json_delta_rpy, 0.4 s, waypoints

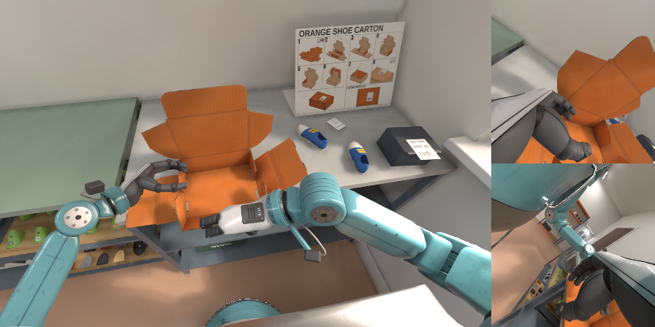R 314 7 890, 21 38 -90, 0 92 39, 45, tips 15 16 124, 21 75 125, 4 77 125. L 473 99 897, -1 -98 -19, -97 -3 23, 57, tips 15 -11 124, 21 -83 125, 4 -82 125. Base. Head -10 52. Camera 150 -13 1331, 61 -11 -79, -17 -99 0

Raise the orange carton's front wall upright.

{"right": {"position": {"x": 7.7, "y": 17.6, "z": -67.1}, "rotation": {"roll": 7.3, "pitch": -8.3, "yaw": -2.8}, "grip": 0.39, "thumb": {"thumb_x": 0.0, "thumb_y": 6.0, "thumb_z": 0.0}, "index": {"index_x": 0.0, "index_y": -3.7, "index_z": 0.0}, "middle": {"middle_x": 0.5, "middle_y": -2.8, "middle_z": 0.0}}, "left": {"position": {"x": -0.5, "y": 0.0, "z": -8.9}, "rotation": {"roll": 0.0, "pitch": 2.2, "yaw": -0.2}, "grip": 0.62, "thumb": {"thumb_x": 0.1, "thumb_y": 0.1, "thumb_z": 0.0}, "middle": {"middle_x": -5.1, "middle_y": -5.0, "middle_z": 0.0}}, "base": {"forward": 0.0, "left": 0.1, "turn_left": 0.0}, "head": {"pan": 0.1, "tilt": 0.0}}
